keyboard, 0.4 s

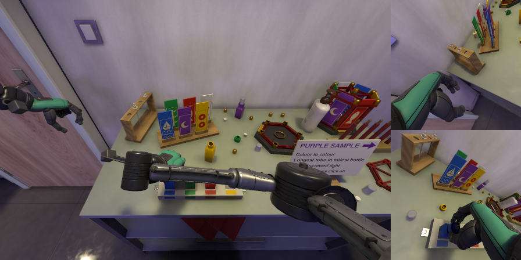R -88 462 266, 0 100 0, 35 0 94, 21, tips 15 29 124, 25 63 125, 7 66 125, -10 43 56, -22 42 50. L -459 394 429, 0 100 1, -50 1 -86, 38, tips 15 -20 125, 23 -74 125, 6 -73 125, -10 -40 66, -21 -39 60. Base. Head 0 40. Camera 1361, 0 70 72, 100 0 0

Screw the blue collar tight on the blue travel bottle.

R> a1 q1 x14 thumb -3 -17 6 index 2 9 3 middle 1 9 4 L> x1
